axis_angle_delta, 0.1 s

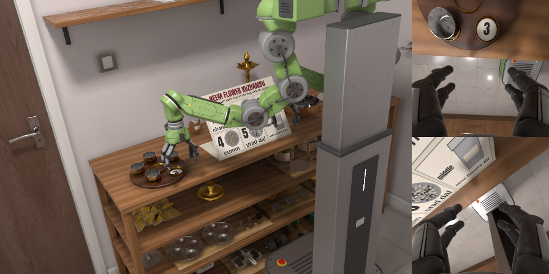R 280 -15 119, 0 0 -100, -58 -81 0, 66, tips 18 -41 147, 18 41 146, -18 41 146, -18 -41 147. L 277 524 122, 0 1 -100, 1 -100 -1, 99, tips 18 58 147, 18 -58 147, -18 -58 146, -18 58 146. Base. Camera -953 1063 883, 79 -42 -45, -51 -85 -9

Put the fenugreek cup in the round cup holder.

right position: 0.0 0.0 0.0; rotation: -0.99 0.17 -0.01 0.1; thumb: 0.0 0.0 0.0; index: 0.0 0.0 0.0; middle: 0.0 0.1 0.0; ring: 0.0 0.0 0.0
left position: 0.0 0.0 0.0; rotation: -0.99 0.14 0.00 0.1; gripper: 10.0; thumb: 0.0 0.0 0.0; index: 0.0 0.0 0.0; middle: 0.0 0.0 0.0; ring: 0.0 0.0 0.0
base: 0.0 -4.4 0.0
